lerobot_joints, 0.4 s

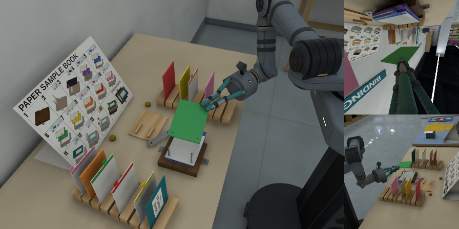R joints -4 76 77 129 41 89 -90, 494 13 162, 71 70 -7, -57 52 -63, 10. Torso joints 851. Base. Camera 514 709 832, 9 -69 -72, -99 -13 0
{"j1.pos": -4.4, "j2.pos": 76.4, "j3.pos": 77.1, "j4.pos": 129.1, "j5.pos": 41.5, "j6.pos": 88.9, "j7.pos": -89.9, "grip.pos": 8, "t1.pos": 851.1, "forward.pos": 0.0, "left.pos": 0.0, "turn_left.pos": 0.0}

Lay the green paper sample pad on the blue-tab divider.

{"j1.pos": -5.9, "j2.pos": 78.1, "j3.pos": 87.7, "j4.pos": 125.7, "j5.pos": 46.9, "j6.pos": 89.8, "j7.pos": -91.1, "grip.pos": 0, "t1.pos": 851.2, "forward.pos": 0.0, "left.pos": 0.0, "turn_left.pos": 0.0}
